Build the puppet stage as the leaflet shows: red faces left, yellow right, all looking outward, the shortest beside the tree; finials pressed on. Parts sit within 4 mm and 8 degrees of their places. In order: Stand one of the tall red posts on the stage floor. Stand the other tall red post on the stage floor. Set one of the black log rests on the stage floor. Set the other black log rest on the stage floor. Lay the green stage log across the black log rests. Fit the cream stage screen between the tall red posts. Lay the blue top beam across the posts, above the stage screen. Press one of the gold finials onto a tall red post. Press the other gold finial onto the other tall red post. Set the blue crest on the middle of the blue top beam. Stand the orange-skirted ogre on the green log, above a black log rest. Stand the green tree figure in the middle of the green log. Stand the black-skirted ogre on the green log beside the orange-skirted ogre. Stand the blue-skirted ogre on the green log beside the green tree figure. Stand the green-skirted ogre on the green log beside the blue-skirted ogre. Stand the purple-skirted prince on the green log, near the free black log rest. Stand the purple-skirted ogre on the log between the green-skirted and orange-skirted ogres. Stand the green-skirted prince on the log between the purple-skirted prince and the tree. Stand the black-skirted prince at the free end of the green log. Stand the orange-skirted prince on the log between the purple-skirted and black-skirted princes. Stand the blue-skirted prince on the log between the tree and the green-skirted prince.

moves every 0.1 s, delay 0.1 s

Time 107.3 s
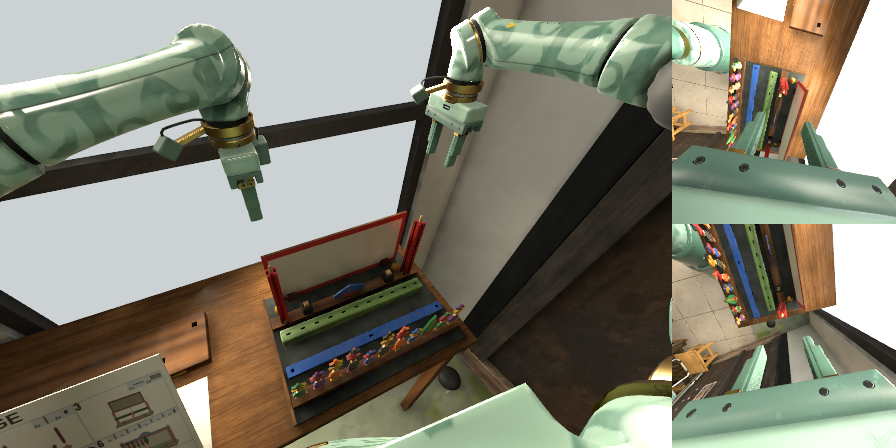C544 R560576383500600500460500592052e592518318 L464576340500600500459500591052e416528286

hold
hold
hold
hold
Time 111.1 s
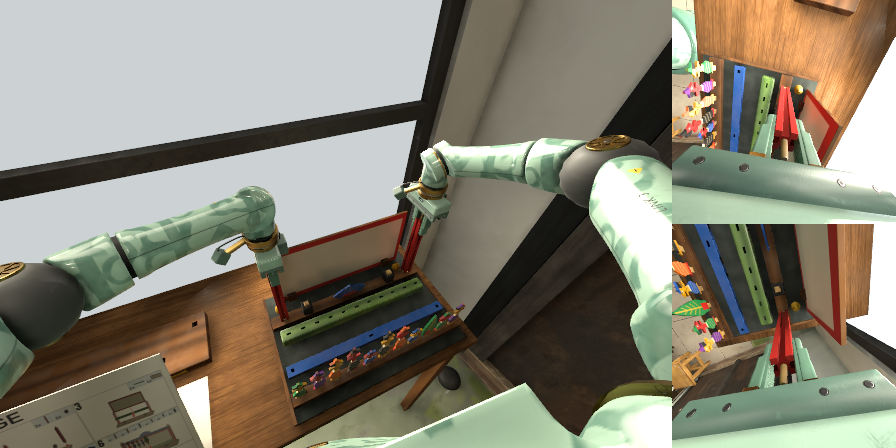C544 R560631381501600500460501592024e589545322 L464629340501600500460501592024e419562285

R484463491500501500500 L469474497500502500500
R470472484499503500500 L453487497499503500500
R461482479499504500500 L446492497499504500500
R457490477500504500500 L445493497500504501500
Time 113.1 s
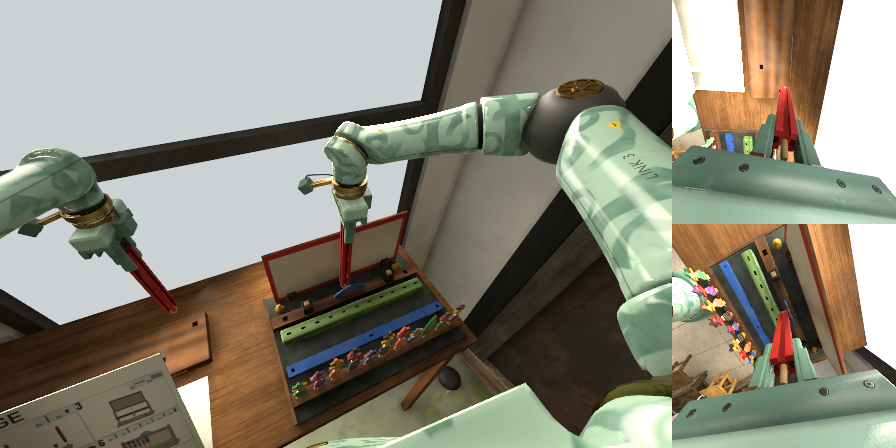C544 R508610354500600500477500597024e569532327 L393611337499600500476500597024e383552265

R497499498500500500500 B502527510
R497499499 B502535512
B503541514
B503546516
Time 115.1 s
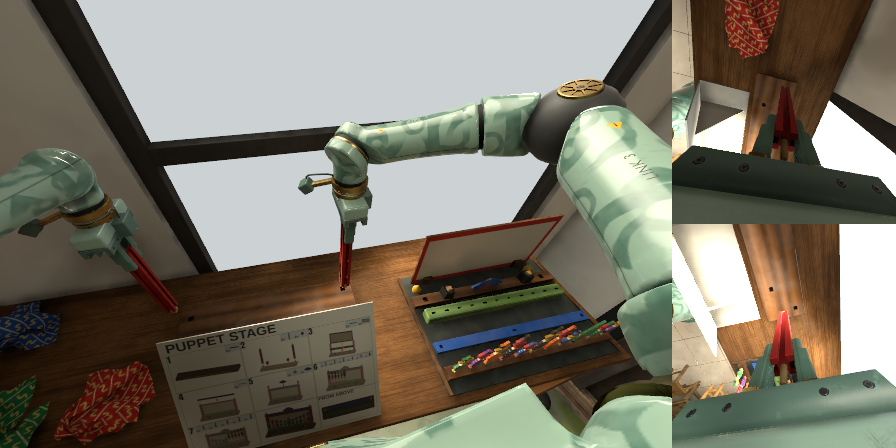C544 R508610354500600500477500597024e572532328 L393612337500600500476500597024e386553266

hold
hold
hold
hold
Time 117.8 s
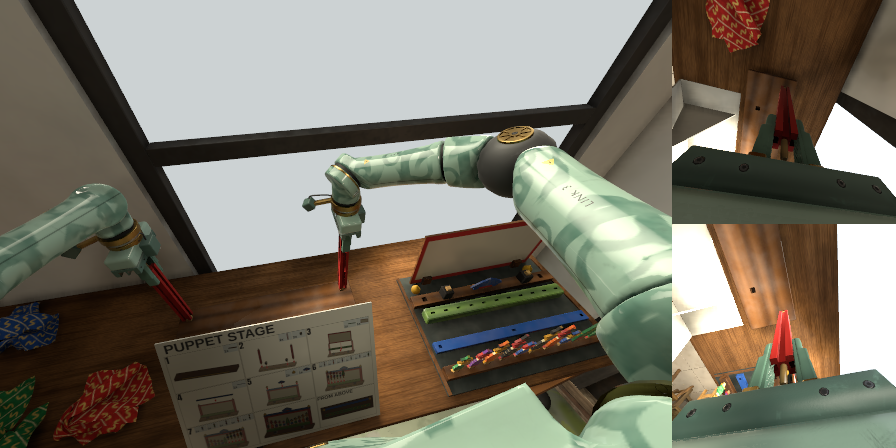C544 R507631365500600500477500597024e562546329 L395630341501600500477501597024e392562270

R500504499 L500504499501500500500
R500504499 L500504499
R500504499 L500504499
R500504500 L501504500
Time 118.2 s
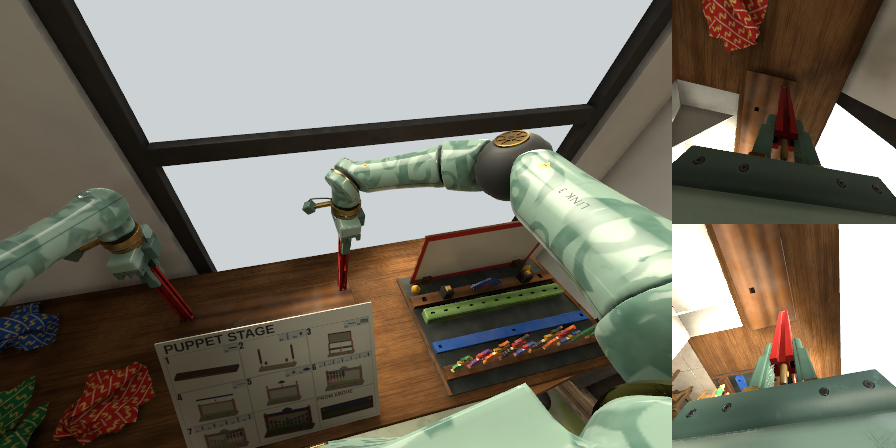C544 R507633365500600500477500597024e562547329 L394632341501600500477500597024e392563269

R500504500 L501504500
R500503499 L501503500
hold
hold
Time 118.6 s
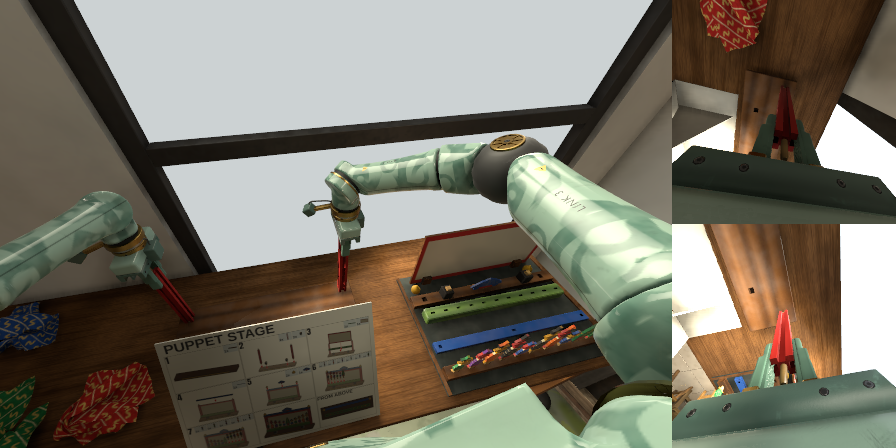C544 R507635365500600500477500597024e561548329 L395634341500600500477500597024e393564270

L500499499
hold
R501500500500500500530 L500500499500500500530
hold
hold
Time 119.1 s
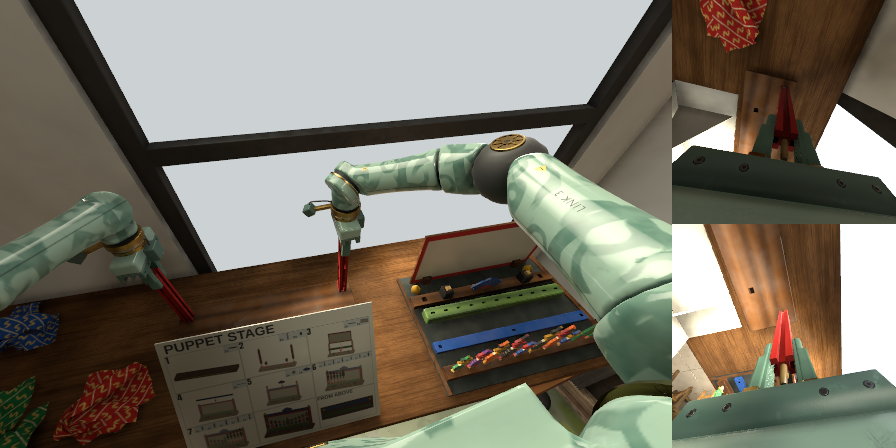C544 R507635365500600500477500597035e561548329 L395634341500600500477500597025e393564270

R500499499 L500499500
hold
hold
hold
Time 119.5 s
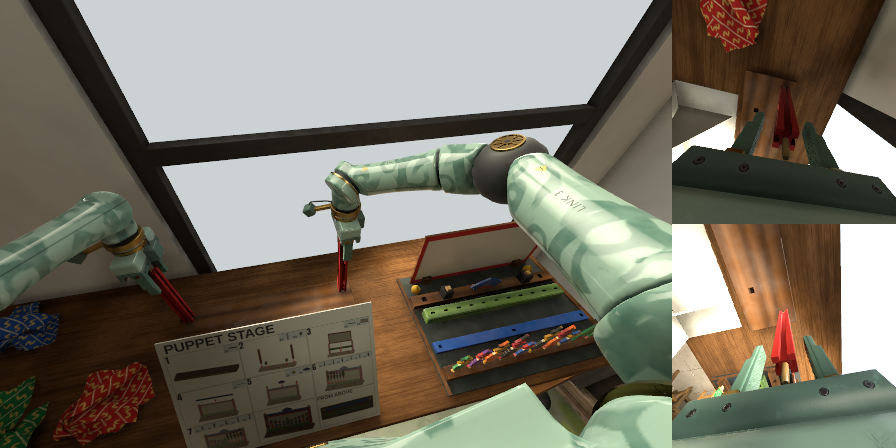C544 R507635365500600500477500597054e561548329 L395634341501600500477500597054e393564270

hold
hold
hold
hold
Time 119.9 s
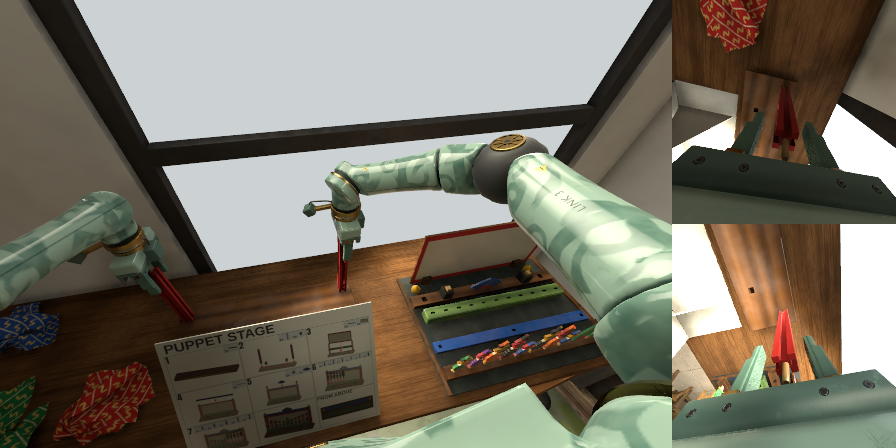C544 R507635365500600500477500597054e561548329 L395634341501600500477500597054e393564270

hold
hold
hold
hold
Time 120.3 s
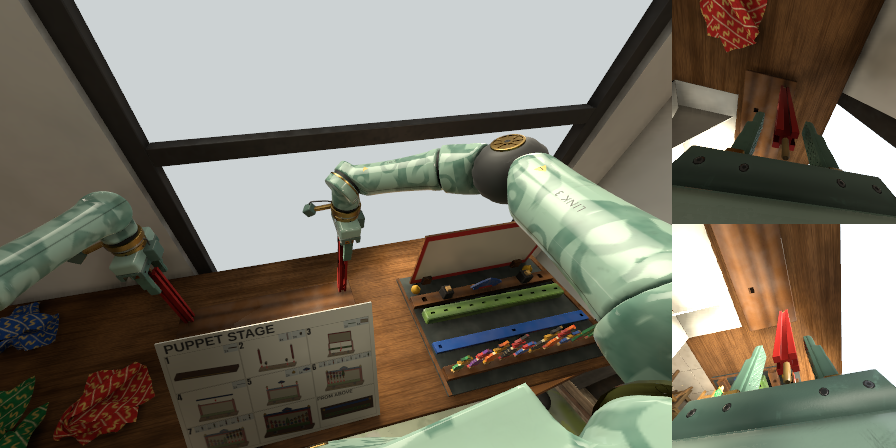C544 R507635365500600500477500597054e561548329 L395634341501600500477500597054e393564270

hold
hold
hold
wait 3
R500488499 L501486499
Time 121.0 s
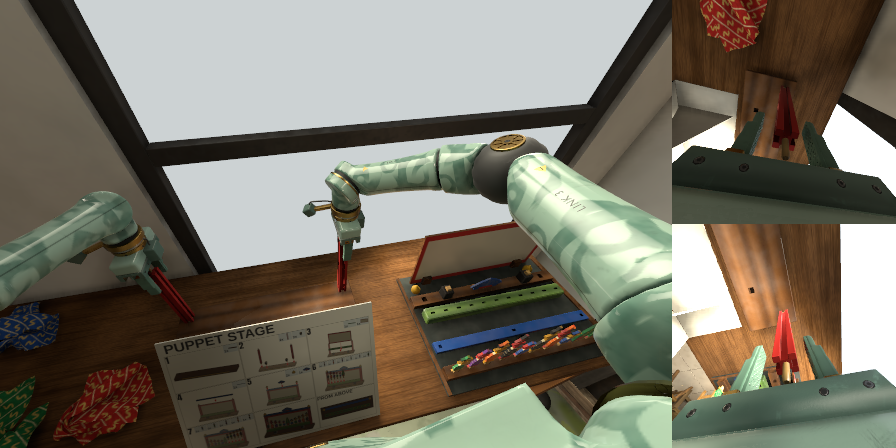C544 R507635365500600500477500597054e561548329 L395634341501600500477500597054e393564270

R500474499 L501471499
R500463500 L500459499
R501457500499499500500 L503453499
R504456502499494500500 L517458499500498500500
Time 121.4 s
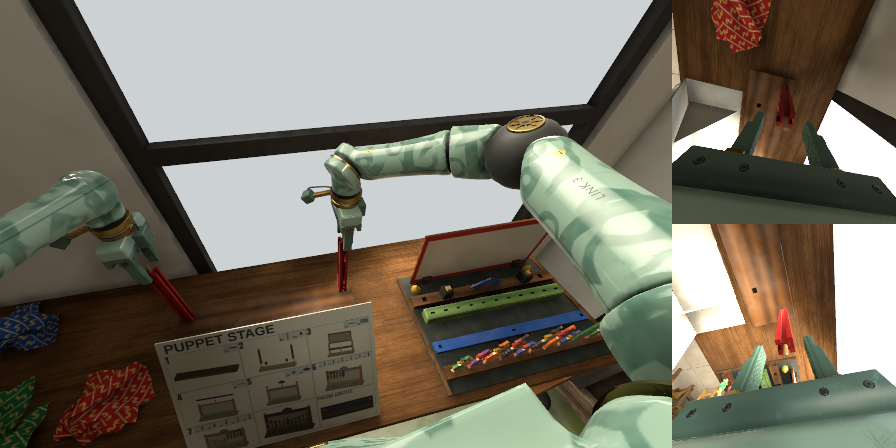C544 R507622365500600500477500597054e563542329 L395620341500600501477500597054e390559269

R509462505500489500500 L533468498500495500500e498480504
R517478511500486500500 L544480498499494500500
R522495516500485500500 L550490497499493500500
R518511514500488500500 L552496497500493499500
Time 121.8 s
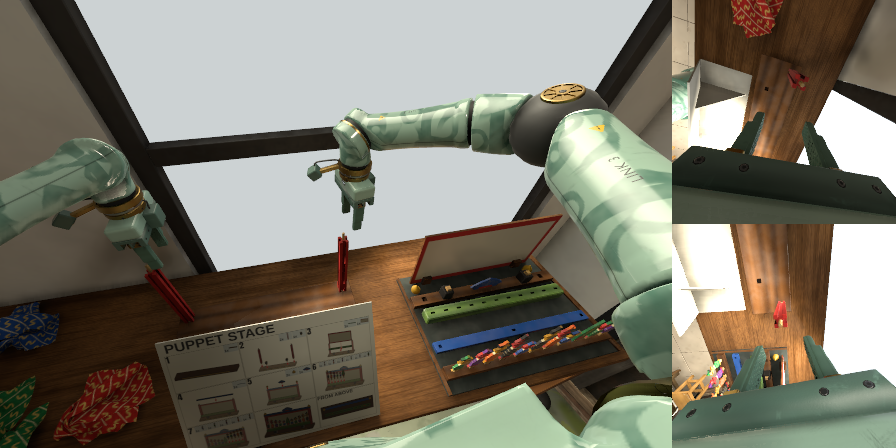C544 R512609369500600500460500592054e568533329 L410608340500600500470500595054e389551270

R509519507500492500500 L552498497500493499500
R503514502 L551499497500492500500
R500504500 L551500497500492500500
L551500497500493500500
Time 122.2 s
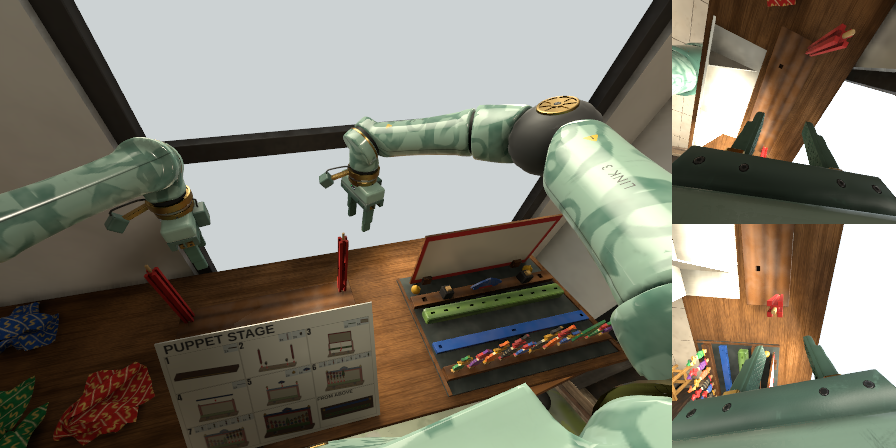C544 R516615372500600499451500587054e569536328 L433607338500600501459499591054e395549275

L549501497500494499500
L541506497500496499500
L529510498500497500500
L514507499
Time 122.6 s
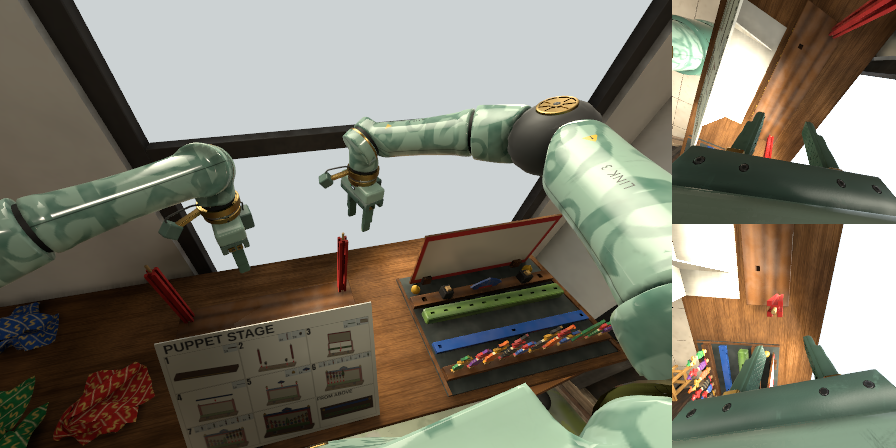C544 R516615372500600500451500587054e568536328 L452609337500600500452500588054e405549282

L504502499
hold
hold
hold
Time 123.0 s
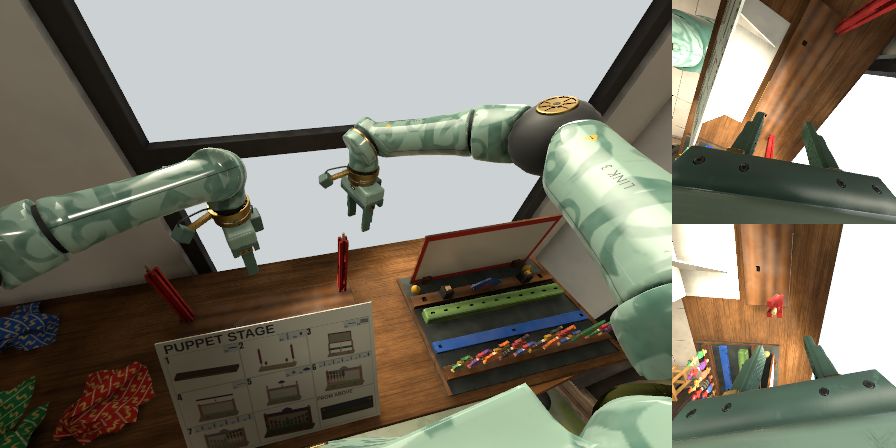C544 R516615372500600500451500587054e569536328 L455611337500600500451500587054e407550283

B500497499
B500491496
B499485493
B499479491
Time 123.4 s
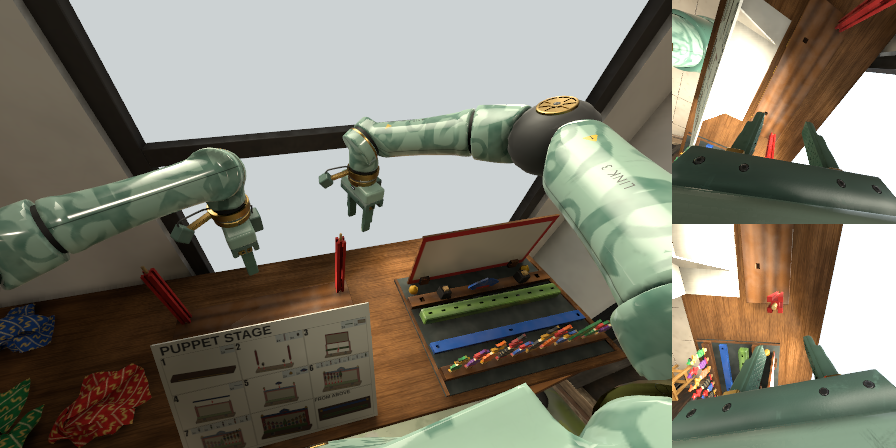C544 R516615372500600500451500587054e569536329 L455611337500600500451500587054e408550283

B499473489
B499468486
B499463484
B498459482
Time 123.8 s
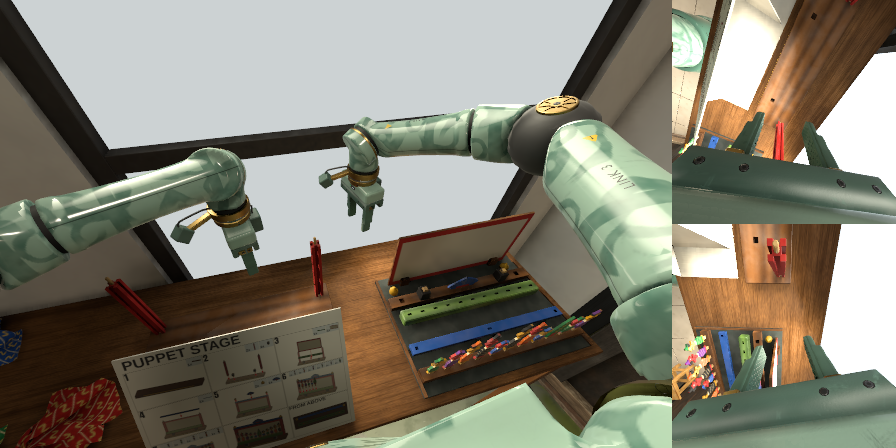C544 R516615372500600500451500587054e566536328 L455611337500600500451500587054e405550282

B498455480
B498452479
B497450478
B497448477
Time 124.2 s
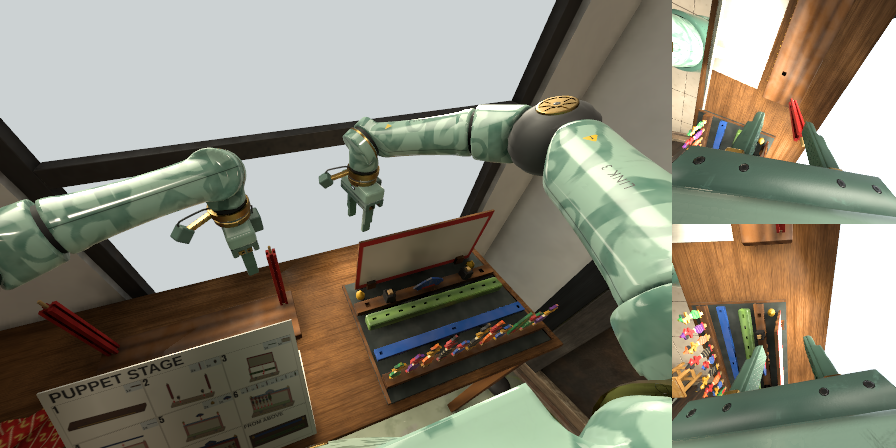C544 R516615372500600500451500587054e565536328 L455611337500600500451500587054e404550281

B498447477
B498447477
B497448477
B497449478
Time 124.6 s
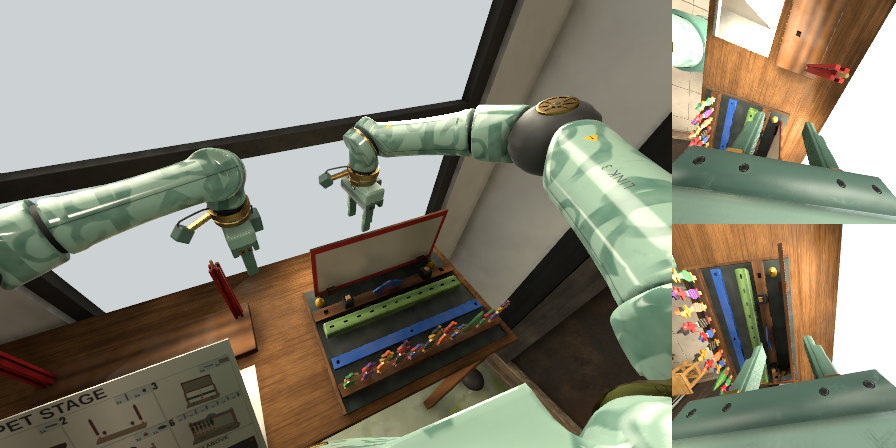C544 R516615372500600500451500587054e565536328 L455611337500600500451500587054e404550281

B498451479
B498454480
B498457481
B498461483
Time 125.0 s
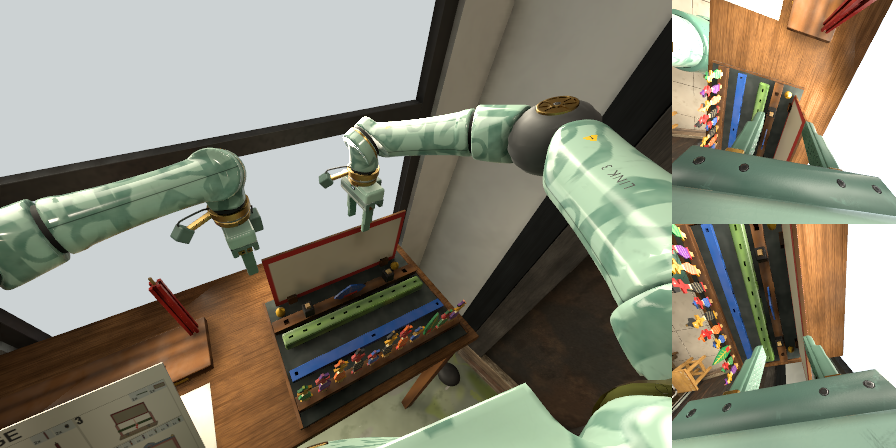C544 R516615372500600500451500587054e565536328 L455611337500600500451500587054e404550281

B498466485
B499471487
B499477490
B499482492
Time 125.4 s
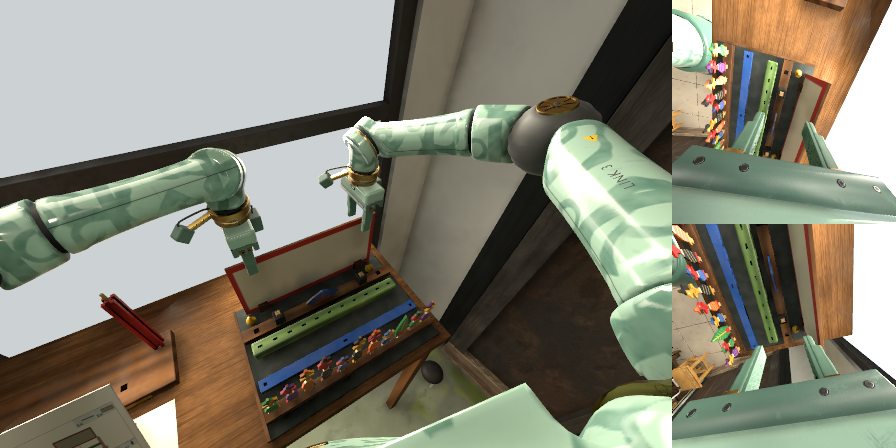C544 R515615372499600500451500587054e566536328 L455610337500600500451500587054e405550282

B500488495
hold
hold
hold
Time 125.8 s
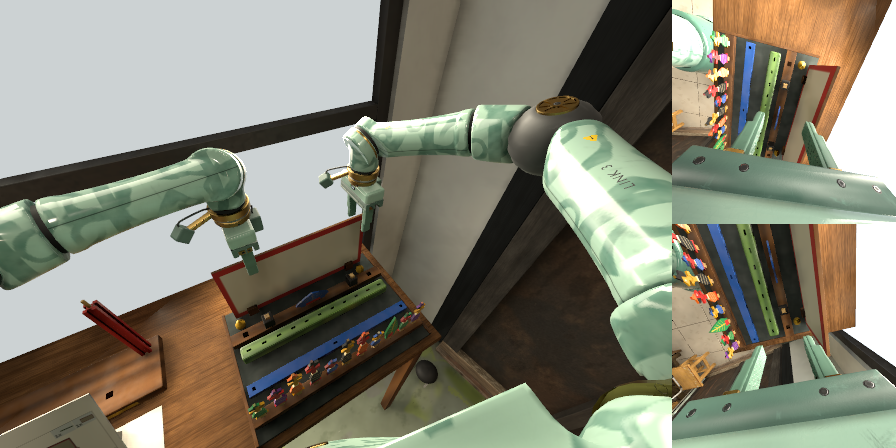C544 R516615372499600500451500587054e568536328 L455611337500600500451500587054e407550283

hold
hold
hold
hold
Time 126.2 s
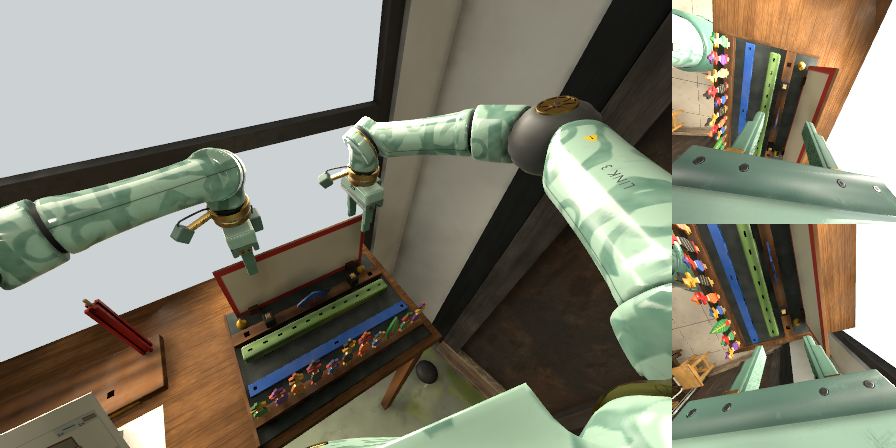C544 R516615372500600500451500587054e568536328 L455610337500600500451500587054e407550283

hold
hold
hold
hold
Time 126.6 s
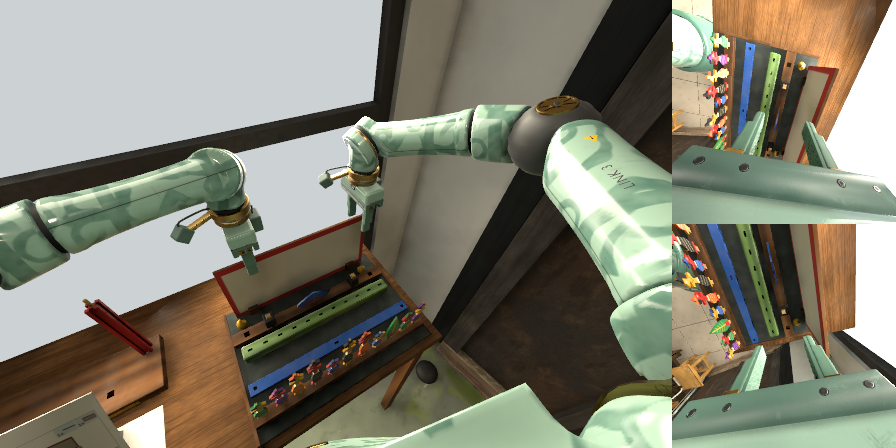C544 R516615372500600500451500587054e569536328 L455611337500600500451500587054e407550283

R500503500e500504500 L500503500e500503500
R500510499e501512501 L500510499e500510501
R500518499e501519501 L500518499e499517501
R500524500e501523502 L500524500e499521501
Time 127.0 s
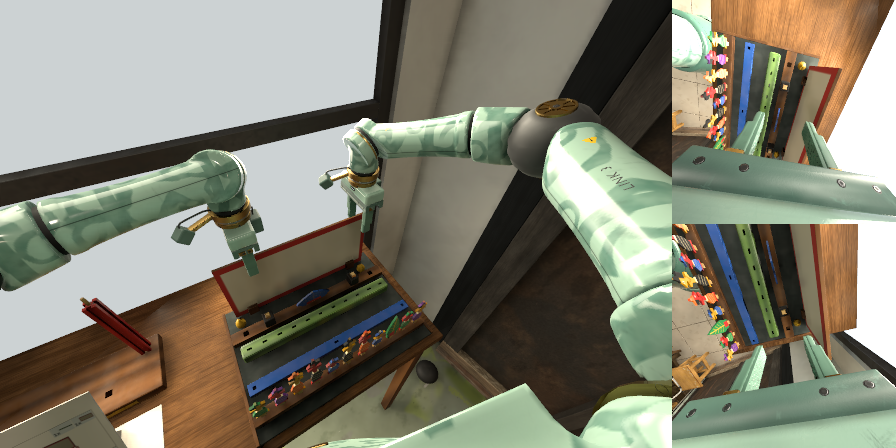C544 R516616371500600500451500587054e569537329 L455611337500600500451500587054e407550283

R500524500e501524502 L500524500e499522501
R500520500e501521502 L500520500e499520501
R500516499e501518502 L500516500e498516502
R500515499e503518502 L500515499e498516502
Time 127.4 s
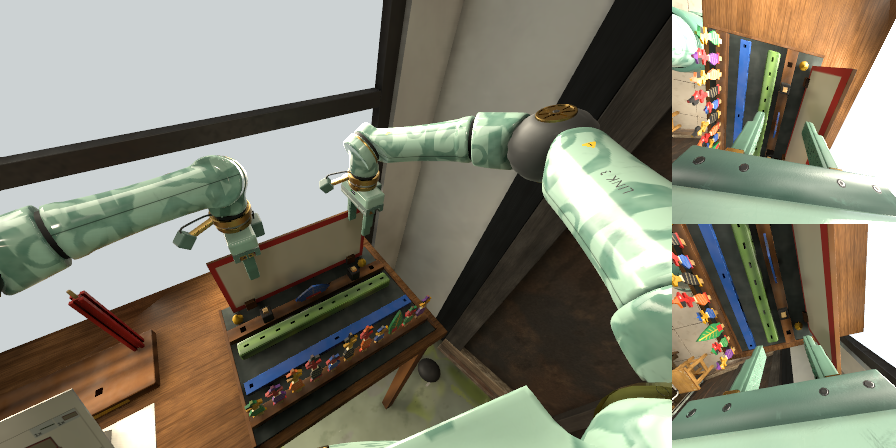C544 R516617370500600500451500587054e569538328 L455613336500600500451500587054e407550282

R501511500e503516502 L500511499e497514502
Re502508501
R500500499
hold
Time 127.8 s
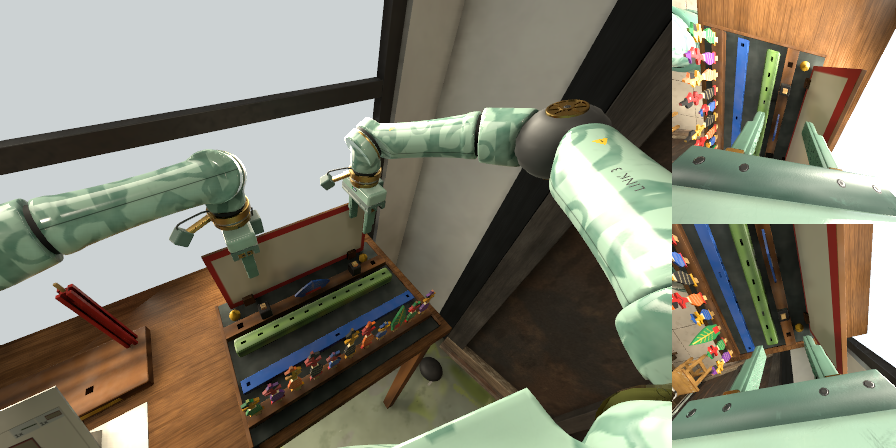C544 R516615370500600500451500587054e571537327 L455610335500600500451500587054e406549282

hold
hold
R500516500 L500513500
R500532499 L500527500
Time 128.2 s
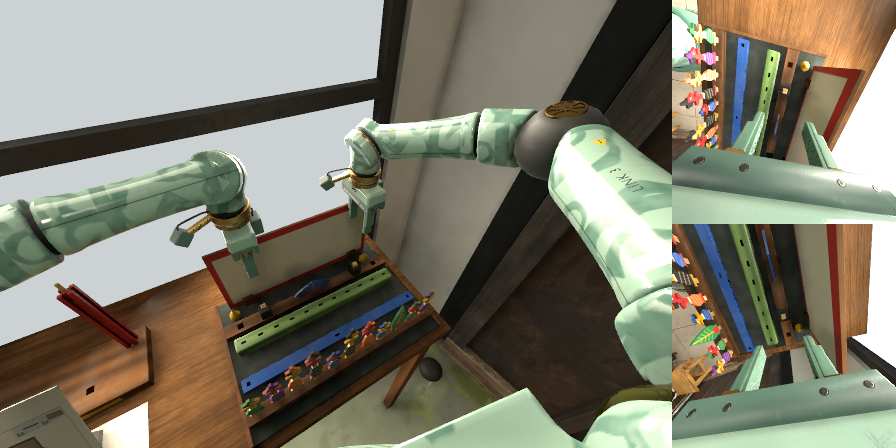C544 R516616370499600500451500587054e571538328 L455611335500600500451500587054e406549282

R499543499 L499538500
R499550499500500499500 L499544500
R499554499 L499547500500500499500
R500553499 L499547500
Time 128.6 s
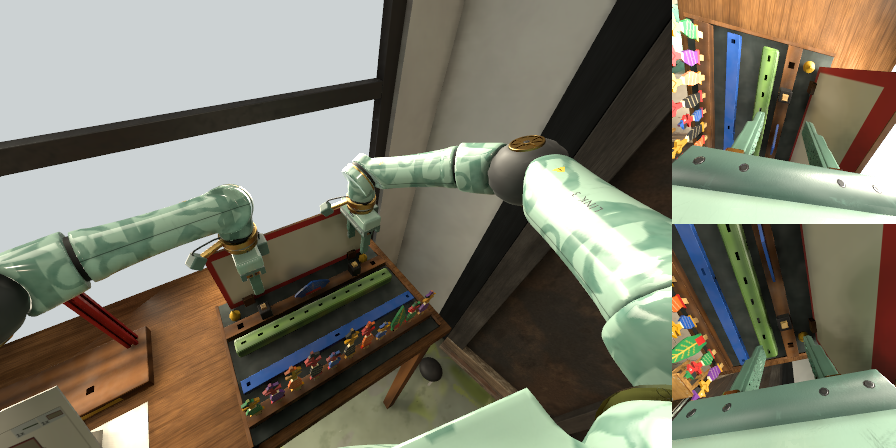C544 R516636369501600499451501587054e566548328 L455629335500600500451500587054e409559281

R500550499 L499547500
R500546499 L500547500
R500534499 L500543500
R499521500 L500537499
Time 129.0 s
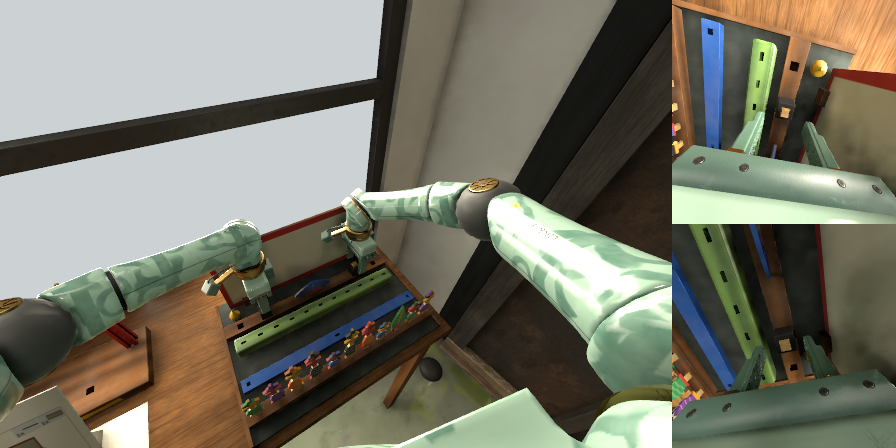C544 R516659369501600499451501587054e557565324 L455652335501600499451501587054e416573279

R499510500 L500527499
L500517500
L500507500
R501499500 L500502500
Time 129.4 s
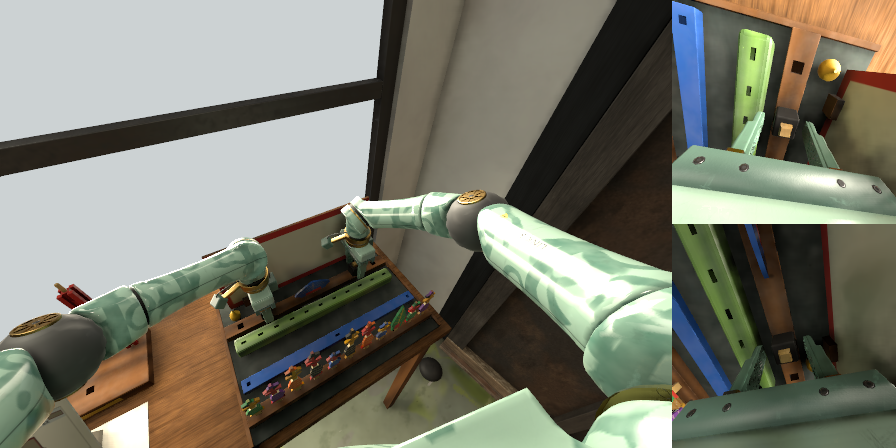C544 R516662369501600499451501587054e556568324 L455661335501600500451501587054e420578278

hold
hold
R499499500500499500460 L500499499500500500460
R498498500499499500460 L500499499500500500460
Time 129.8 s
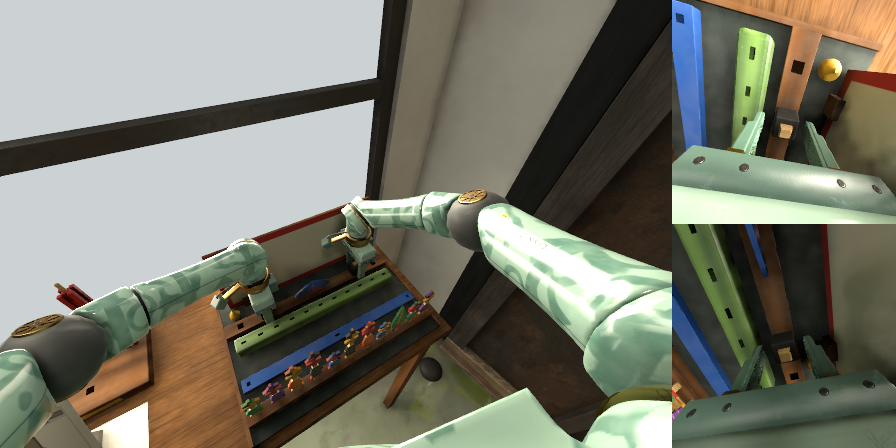C544 R516662369501600499451501587054e556567324 L455661336501600500451500587052e421578278

R498499500499500500460 L500499500500500500464
R499500499500500500471 L500500499
hold
R500499499
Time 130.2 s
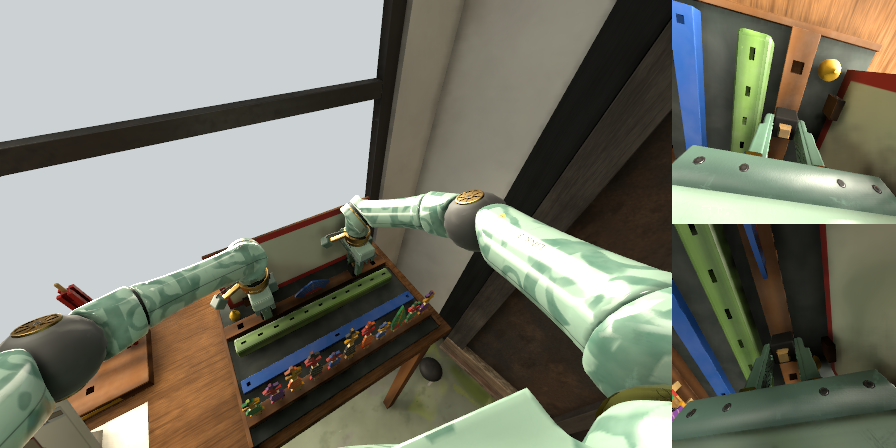C544 R515661369501600499450501587029e555567324 L455661336501600500451500587029e420578278

hold
hold
R500490499 L500491499
R498480498 L500480499
R490471492500501500500 L500467500
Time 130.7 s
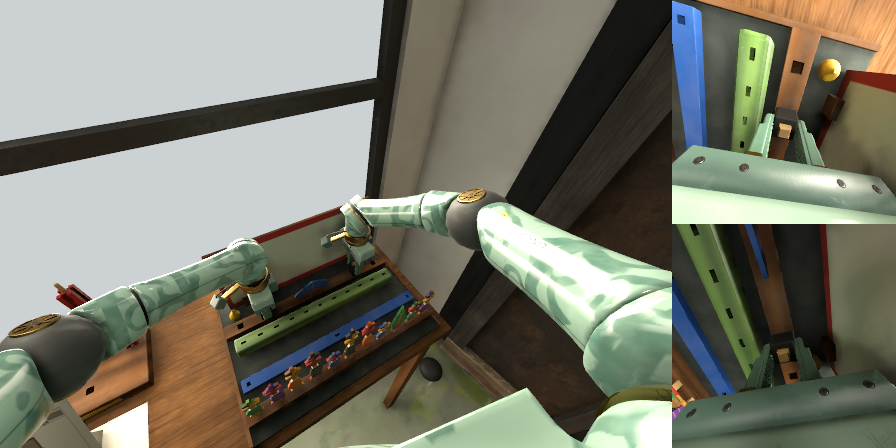C544 R515658369501600499450501587029e557564325 L455658335501600500451500587029e418576278

R482466484500502500500 L500457500e483476505
R476465478500503500500 L500451499e483472506
R471466474500504500500 L496451497e481472503
R469466473500505500500 L482460489499502500500
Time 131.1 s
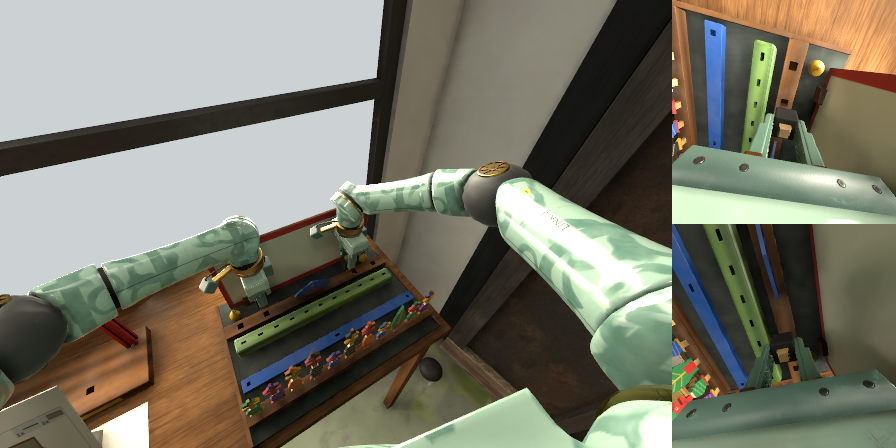C544 R506644362500600500453500589029e560554327 L455639335501600500451500587029e410565280

R469466472499505500500 L468471480499504500500
R468466472499505500500 L460478476499504500500
R468466473500505500500 L458481474499505500500
R469467473500505500500 L458483474500506500500
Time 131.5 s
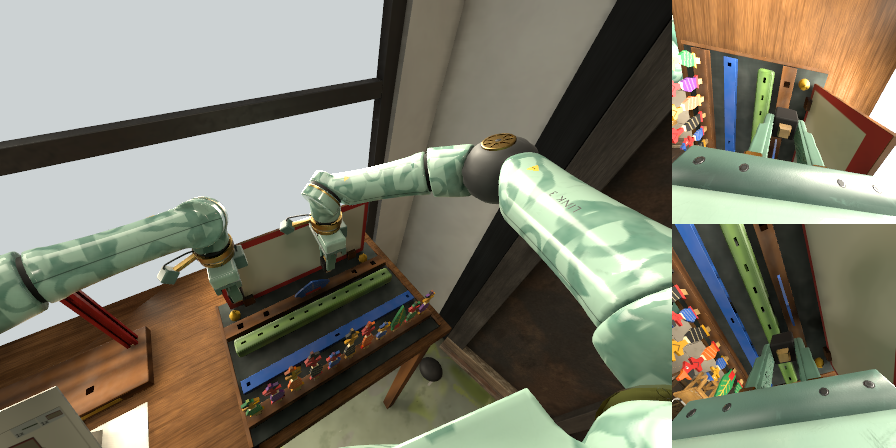C544 R494631351500600500460500592029e556547328 L443627328501600500455500589029e397559274

R471467474500505500500 L458483474500506500500
R475471477500503500500 L457483474499506500500
R480478482500502500500 L458484475499505501500
R489488490 L464486478499504501500
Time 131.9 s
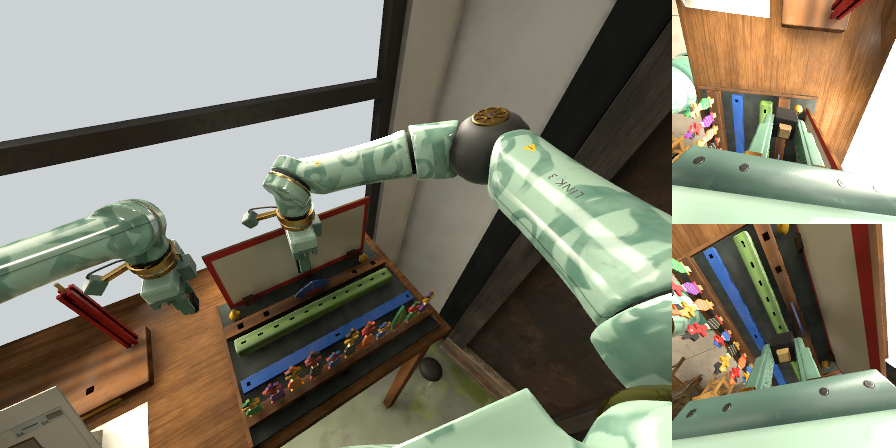C544 R482617340501600501466500594029e549539328 L424620317501600500463500593029e381554259

L473489483
L486494491
L496498498500501500500
R500500500
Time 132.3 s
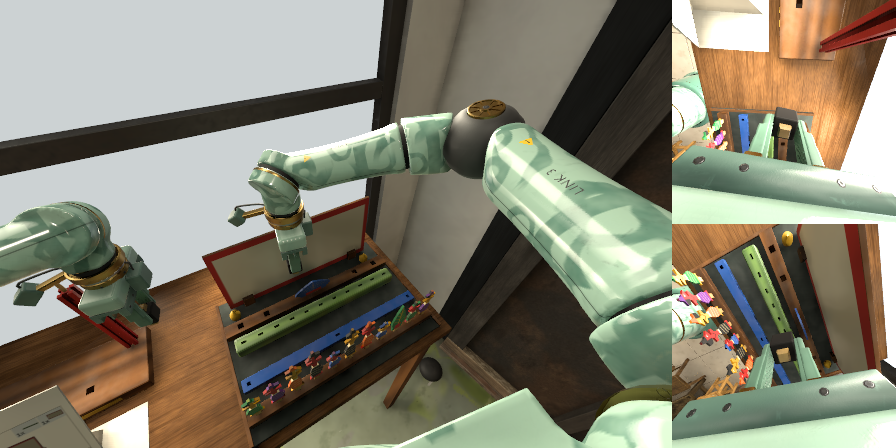C544 R479614338501600500467500594029e547537328 L412615310500600500467500594029e374551249

hold
hold
Le500488503
Le500477505
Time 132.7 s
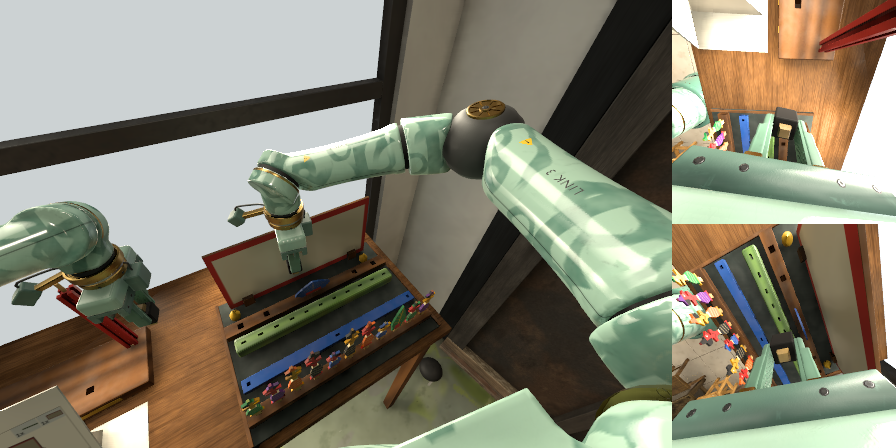C544 R479614338501600500467500594029e547537328 L412615310500600500468500595029e374551249

Le501475506
Le502475506
Le503472506
Le504473506
